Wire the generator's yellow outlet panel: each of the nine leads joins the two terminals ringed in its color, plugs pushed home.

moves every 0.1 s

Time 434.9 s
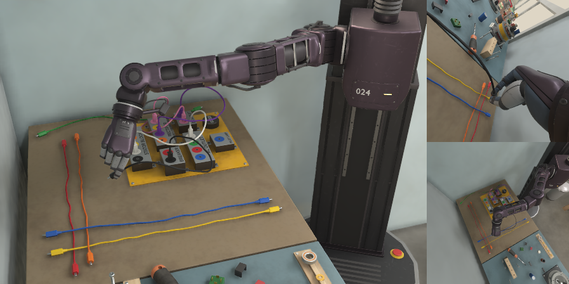C533 R445668482466594497503498400002t512529604i514549605m506538552r491536547l482535542e521622519

R500489529500513485500e489482513
R500491530499513485500e488482515
R500492531498513484500e488482518
R500492531498513484500e487483519
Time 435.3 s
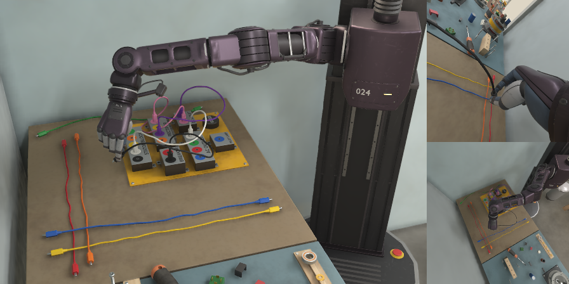C533 R445664495489599500483498401002t512529604i514549605m506538552r491536547l482535542e517615525

R500493531498513484500e487483521
R501493531497514485500e487483521
R501492530496513485500e487484523
R500492531495513485500e487485525
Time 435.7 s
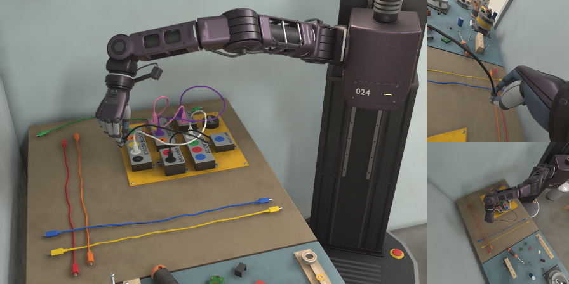C533 R445662507509600496465500406002t512529604i514549605m506538552r491536547l482535542e513608533

R500493532494513485500e486485527
R500494532494513486500e488485528
R501494531494513486500e488486529
R501496531493513487500e489488530
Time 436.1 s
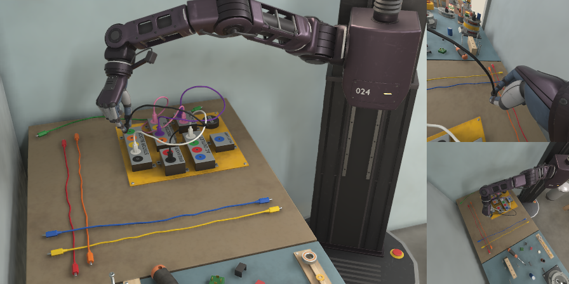C533 R445659518526595485449500414002t512529604i514549605m506538552r491536547l482535542e508602543

R501503530492513488500e488491531
R501512529492512489500e487495532
R501522528493511489500e485502532
R501530526493510490500e483510528
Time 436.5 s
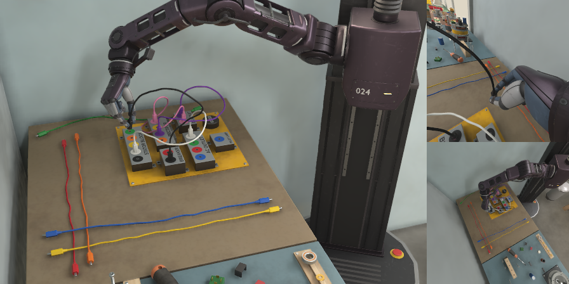C533 R446665529537588470436500423002t512529604i514549605m506538552r491536547l482535542e504600555

R501536525493510491500e482517525
R501537524492510492500
R502536523492509493500
R502531520493508494500
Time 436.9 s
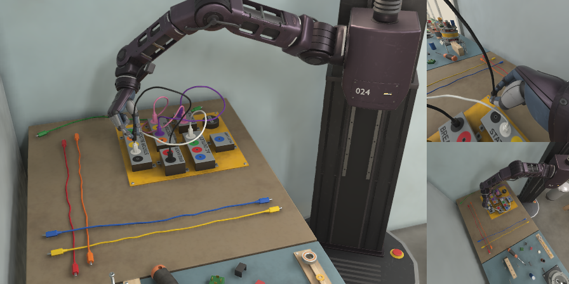C533 R446679537541580456427500432002t512529604i514549605m506538552r491536547l482535542e498606564

R501522514495506496500
R501513509
R501506504499502499500
hold
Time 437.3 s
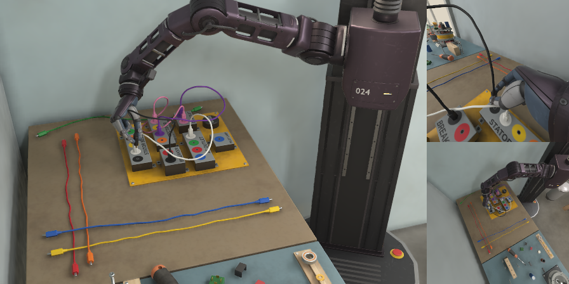C533 R446684540542577451424500435002t513529604i514549605m506538552r491536547l482535542e495610568

hold
hold
hold
hold
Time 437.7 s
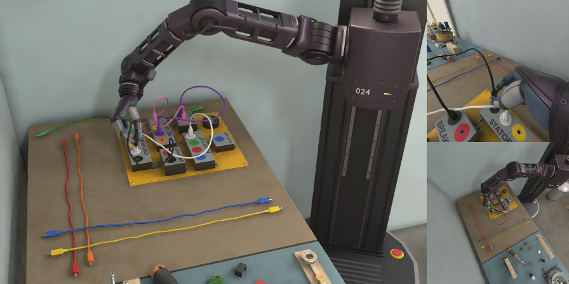C533 R446684540542577451424500435002t512529604i514549605m506538552r491536547l482535542e495611568

hold
hold
hold
hold
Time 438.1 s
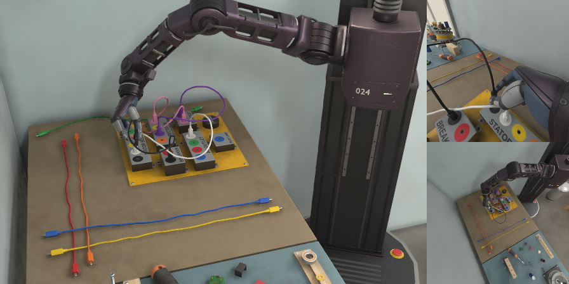C533 R446684540542577451424500435002t512529604i514549605m506538552r491536547l482535542e495610568

hold
hold
R501504500
R501510500500500499500
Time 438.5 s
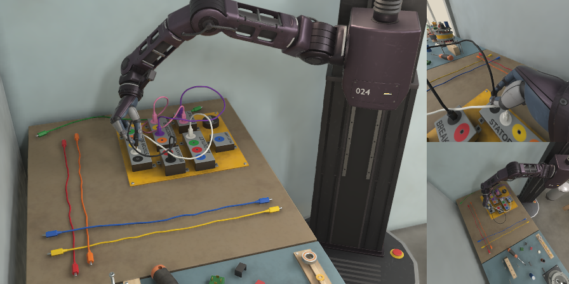C533 R446685540542577451424500435002t513529604i514549605m506538552r491536547l482535542e495611568

R501516500500499498500
R500519501500499498500
R500517501500500498500
R500513500
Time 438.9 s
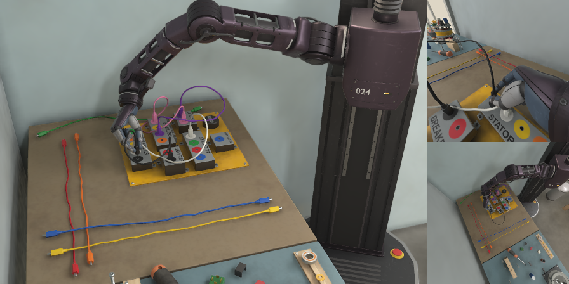C533 R446691540544576451424502435002t514529604i514549605m506538552r491536547l482535542e493616569

R501509500t501514495i502486495
R501507500t500516494i502484493
R500506500t500519493i502482492
R500505501t500521492i503480491
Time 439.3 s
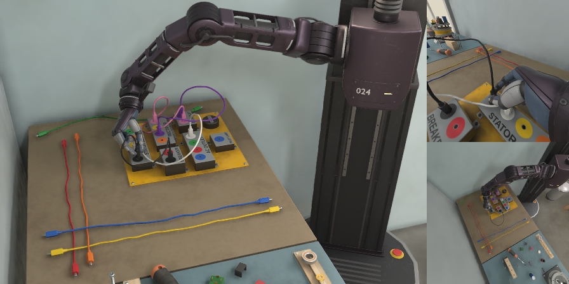C533 R446694540544575451424502435001t517529604i518548605m506538552r491536547l482535542e492618570

Rt499523490i502478489
Rt499524489i500477488
hold
hold
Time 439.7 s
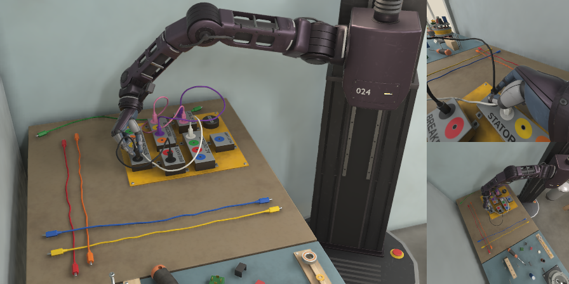C533 R446694540544575451424502435000t518531604i513548605m506538552r491536547l482535542e492619570

R502503501
hold
hold
R503501502
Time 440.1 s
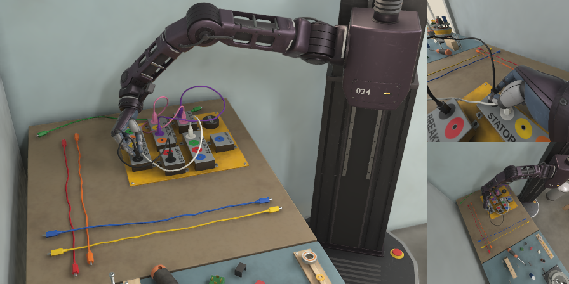C533 R446694540544575451424502435000t519531604i513548605m506538552r491536547l482535542e492619570

R503500503
R504498503
R504498502
hold
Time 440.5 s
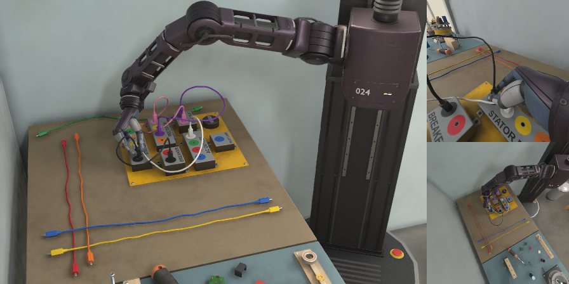C533 R447693541544576451424502435000t518531604i513548605m506538552r491536547l482535542e493618570

R502498500t498522490i505477489
Rt497515494i503484493
R501499500t496510497i502489496
hold
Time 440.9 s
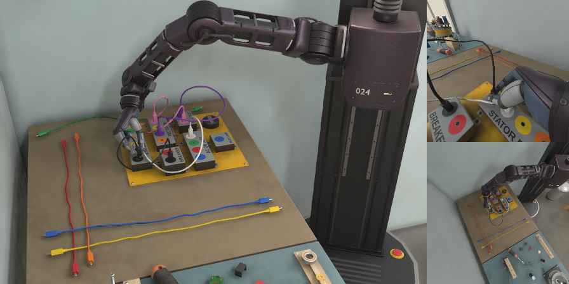C533 R447693541544576451424502435001t518530604i513549605m506538552r491536547l482535542e493617570

hold
R501496500t497511497i502490497
R500492499t497509497i502491497
R500487498t497508497i501492497e502493501
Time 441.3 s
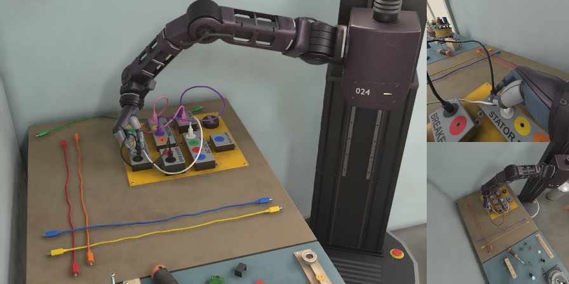C533 R447692541544576451424503435002t516529605i514549605m506538552r491536547l482535542e493616569

R500485498i501492498m500499501l500500501
R500485499t498507498i501493498r500499501l501499501
R500488499m500499502
R500493499r500499501l501499501
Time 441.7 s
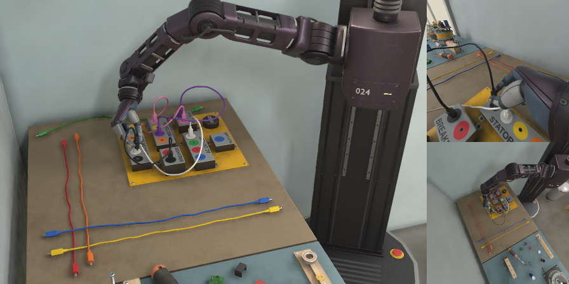C533 R446686541544575451424502435002t514529604i514550606m506537554r492535548l482534543e494613569

Rt499506498i501493498m500500502r500500501l500500501
R501499500r500500501
Rr500500501l500500501
hold
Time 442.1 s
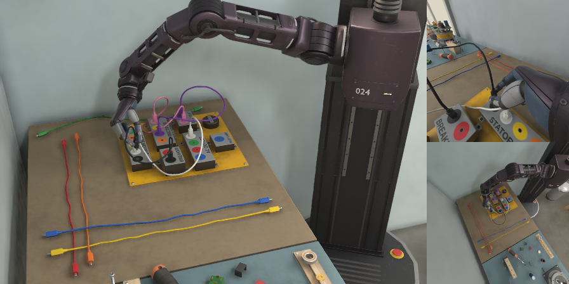C533 R446686541544575451424502435002t514529604i514550606m506537555r492535549l482534545e494613569

R501500500t500510497i501490496
R501502500t500515495i502485494
R501505500t501516495i503485494m500500499r500500499l500500499
R501508499m500501498r500501498
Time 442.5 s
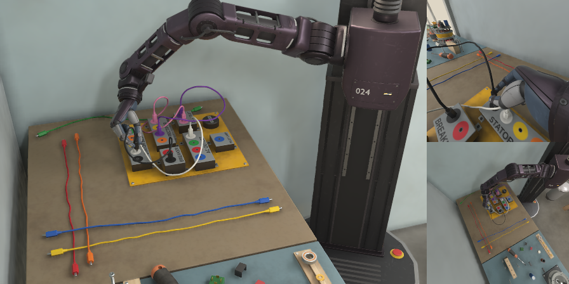C533 R446688540544575451424502435001t514530604i514549605m506537555r492535549l482534544e494614569

R501510499l500501498
R501511500i501485494
R501509500
R501507500
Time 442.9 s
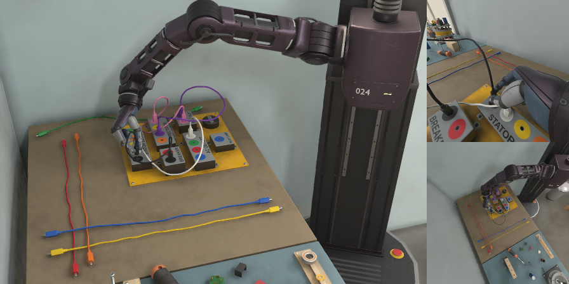C533 R446691540544575451424502435001t514530605i515549605m506538553r492536548l482535543e493617570

R501504500
R501502500
hold
Rt500518492i502481492m500500499r500500499
